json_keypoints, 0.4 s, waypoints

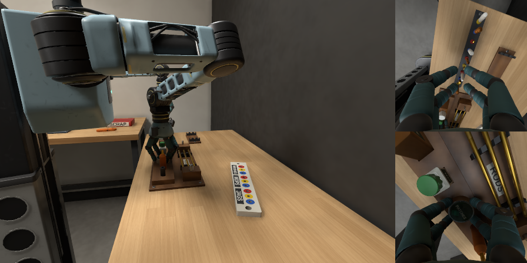R 279 37 43, 0 0 -100, 70 -72 0, 29, tips 19 -22 130, 19 23 131, -19 24 131, -19 -23 131. L 383 361 150, 0 0 -100, 100 0 0, 10, tips 19 13 131, 19 -13 130, -19 -13 131, -19 13 131. Base. Camera 105 -625 309, 42 87 -25, 90 -43 -1
{"right": {"points": [279.3, 37.2, 162.9, 261.9, 54.5, 42.9, 295.8, 19.6, 42.8], "thumb": [18.9, -22.3, 130.1], "index": [18.6, 22.6, 130.6], "middle": [-18.6, 23.6, 130.6], "ring": [-18.6, -23.2, 130.7]}, "left": {"points": [383.5, 361.0, 270.0, 398.3, 361.3, 150.0, 368.3, 361.3, 150.0], "thumb": [18.6, 12.9, 130.8], "index": [18.6, -13.3, 130.4], "middle": [-18.6, -13.1, 130.8], "ring": [-18.6, 12.5, 130.8]}, "base": [0.0, 0.0, 0.000]}

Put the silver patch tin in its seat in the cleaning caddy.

{"right": {"points": [279.7, 36.8, 176.7, 248.4, 68.6, 56.8, 310.3, 4.8, 56.7], "thumb": [18.9, -49.8, 130.2], "index": [18.6, 49.5, 129.7], "middle": [-18.6, 50.5, 129.8], "ring": [-18.6, -49.9, 129.8]}, "left": {"points": [383.6, 360.5, 270.1, 398.2, 360.8, 150.1, 368.9, 360.7, 150.1], "index": [18.6, -12.6, 130.3], "middle": [-18.6, -13.2, 130.8], "ring": [-18.6, 12.1, 130.8]}, "base": [0.4, -0.2, 0.000]}
